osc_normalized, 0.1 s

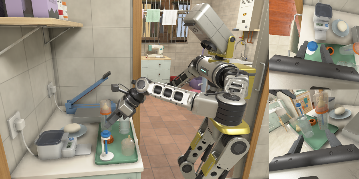R 525 8 105, 47 82 -33, 87 -50 0, 69. L 590 326 171, 68 0 -73, 0 -100 0, 40. Camera 484 999 529, 0 -95 -31, -100 -1 1

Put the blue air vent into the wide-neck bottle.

[-0.004, 0.017, -0.002, 0.000, 0.000, 0.000, -0.26, 0.006, 0.000, -0.013, 0.000, 0.000, 0.000, 0.28]
